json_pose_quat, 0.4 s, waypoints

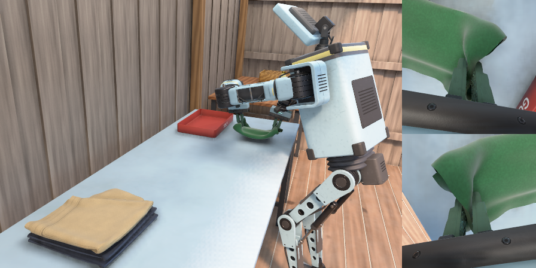R 304 -17 72, 18 8 -98, 90 39 20, 10. L 481 58 72, -19 -8 -98, 90 38 -20, 9. Base. Camera -576 1469 636, 65 -68 -34, -71 -71 4
{"right": {"position": [0.304, -0.017, 0.072], "rotation": [0.053, 0.545, 0.832, 0.083], "gripper": 0.010}, "left": {"position": [0.481, 0.058, 0.072], "rotation": [0.057, -0.551, -0.829, 0.084], "gripper": 0.009}, "base": [0.000, 0.000, 0.000]}

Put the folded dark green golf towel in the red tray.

{"right": {"position": [0.386, -0.061, 0.103], "rotation": [0.034, 0.349, 0.932, 0.095], "gripper": 0.006}, "left": {"position": [0.514, 0.081, 0.103], "rotation": [0.037, -0.355, -0.930, 0.092], "gripper": 0.006}}
